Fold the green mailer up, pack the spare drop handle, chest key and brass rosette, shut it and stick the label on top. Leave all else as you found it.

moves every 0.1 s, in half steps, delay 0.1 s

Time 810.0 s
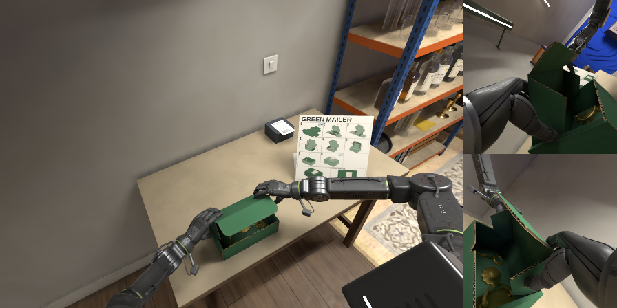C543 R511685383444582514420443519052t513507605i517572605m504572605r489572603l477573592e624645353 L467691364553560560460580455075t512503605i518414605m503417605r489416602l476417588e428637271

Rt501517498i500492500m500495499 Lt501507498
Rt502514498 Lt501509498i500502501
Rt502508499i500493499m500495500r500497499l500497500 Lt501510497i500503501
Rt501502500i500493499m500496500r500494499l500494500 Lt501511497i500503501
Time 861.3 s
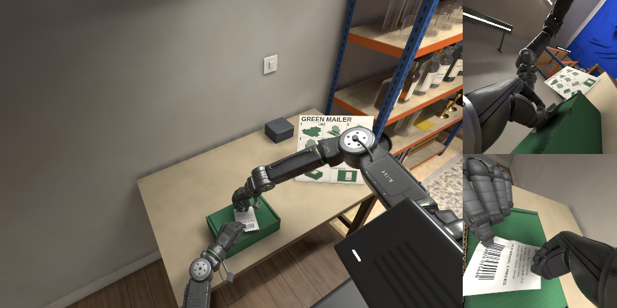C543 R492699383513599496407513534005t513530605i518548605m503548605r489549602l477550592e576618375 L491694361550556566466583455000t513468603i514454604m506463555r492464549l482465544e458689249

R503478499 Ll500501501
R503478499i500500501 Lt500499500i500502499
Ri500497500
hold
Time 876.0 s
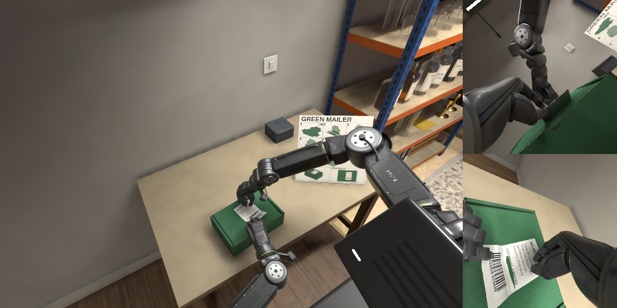C543 R498698388513599496405514527005t513530605i518548605m503548605r489548603l477550592e581619375 L501696368474556578517583446000t513465603i514457604m506462553r492463547l481465543e463690266

R524514477i500499500e508500501
R508512490e500504500
hold
Rm500500501
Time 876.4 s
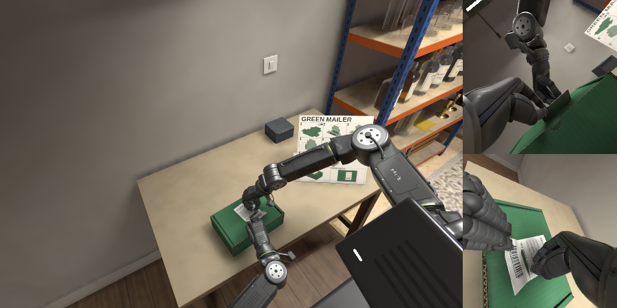C543 R501699384513599496405513527005t513530605i517547605m503548605r489548603l477550592e585618376 L501696368474556578517583446000t513465603i514457604m506462553r492463547l481465543e463690266

hold
R501494496i500502501m500500501
R496486494
R472486483
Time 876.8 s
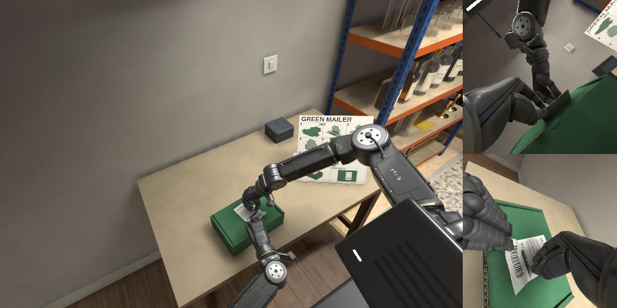C543 R501699384513599496405514527005t513530605i517548605m503548605r489548603l477550592e585617376 L501696368474556578517583446000t513465603i514457604m506462553r492463547l481465543e463690266

R451490472
R454504474i500499500
R473512486
R491512495
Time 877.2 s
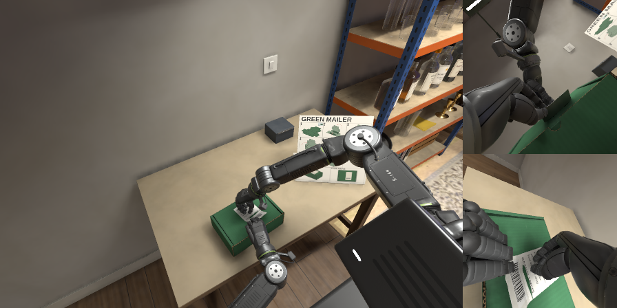C543 R495698380513599496405514527005t513530605i517548606m503548606r489548603l477550592e579618375 L501696368474556579517583446000t513465603i514457604m506462553r492463547l481465543e463690266

Lt500494498i501506498
Rm500501500 L500496500t500498499i500502499
Ri501502500 L499494502t500501500i500499500
R503504497i501503500 L499492504i500499500
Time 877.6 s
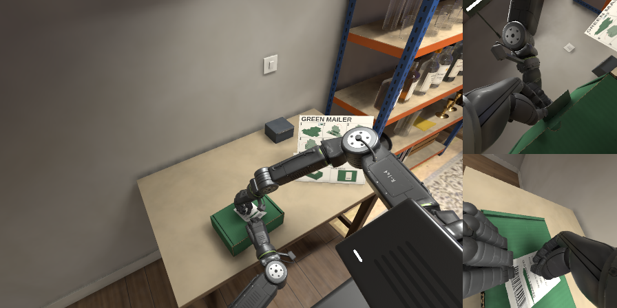C543 R494699380513599496405513527003t513530605i517546605m503547605r489548603l477550592e578619375 L501696368474556578517583446000t513466603i514456604m506462553r492463547l481465543e463690266

hold
Ri500504501m500502501 L499492502t501501500i500499500
L499492502t501503500i500498500
Ri500504502 L499492502t500508500i499493500m500501502r500501502l500500501
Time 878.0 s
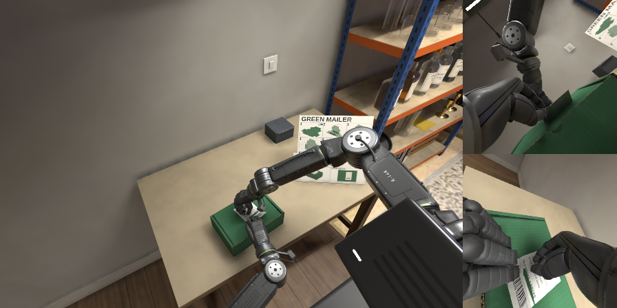C543 R494699380513599496405513527004t513530605i518546604m503547604r489548603l477550592e578619375 L501695368474556578517583446000t513467603i514455604m506462553r492463547l481465543e463689267

Rm500503502 L499492502t500510501i499492501m500501503r500501503l501502503
Ri500505502 Lt500511502i499493501m500501506r500502505l501501504
Lt499509502m500500504r500500503l500501502
Lt499507501r499500503l500500501
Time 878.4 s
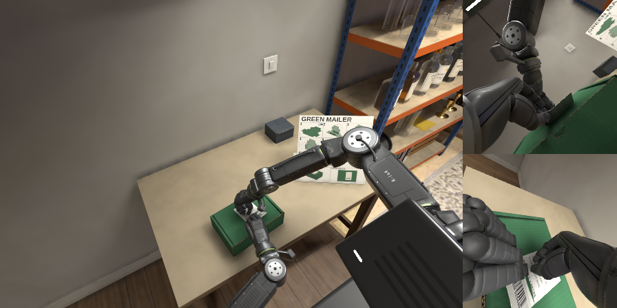C543 R494699380513599496405513527004t513530605i517547605m503548605r489548603l477550592e578619375 L501694369474556579517583446009t513477604i513447605m506463558r492465552l482467546e463689267

Ri501505502 L499498502t499506501m499500502r500500502l500500501
Lr500500502
L500498500t499502501l500500501
Ri501506501 L501500496i500499500m500500502r500500501l500500501
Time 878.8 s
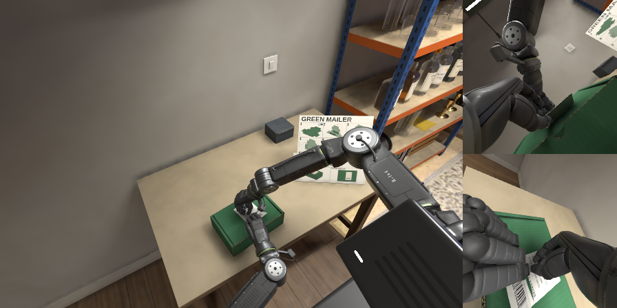C543 R494699380513599496405513527004t513530605i518546605m504548605r489548603l477550592e578619375 L501694369474556578517583446014t512482605i513446605m505463560r492465554l482467547e463689267

L503498493t500496500l500500501
L504498489t500495499m500500502r500501501l500500501
Ri501507502 L504496489t500495499l501500501
Rm500503502 L504496489m500500501r500501501l501500502
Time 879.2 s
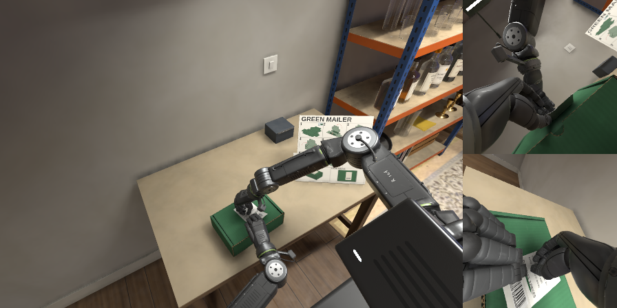C543 R494699380513599496405513527004t513530605i518547605m504547605r489548603l477550592e578619375 L501694368474556578517583446011t512478605i513445605m505463562r492465555l482467548e463690267

Ri500507502 L504496489
hold
L502498494
hold
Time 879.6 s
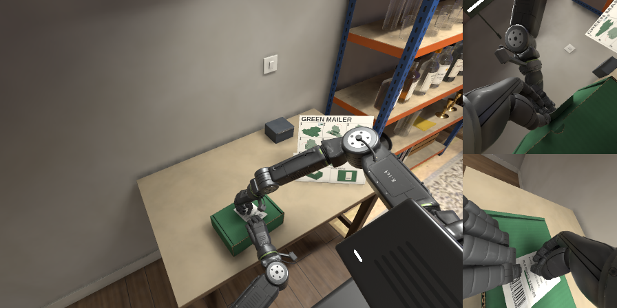C543 R494699380513599496405513527005t513530605i518547605m504548605r489548603l477550592e578619375 L502694366474556579517583446009t512476604i513445605m505463562r492466555l482467550e463690265

Rm499503502
hold
hold
Ri501507502m500504502
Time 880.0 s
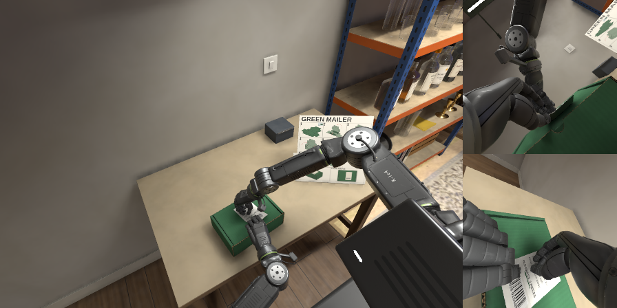C543 R494699380513599496405513527004t513530605i517548605m503547605r489548603l477550592e578619375 L502694366474556578517583446009t512476604i513445605m505463562r492466555l482467550e463690265

L500498500
hold
hold
L502496490
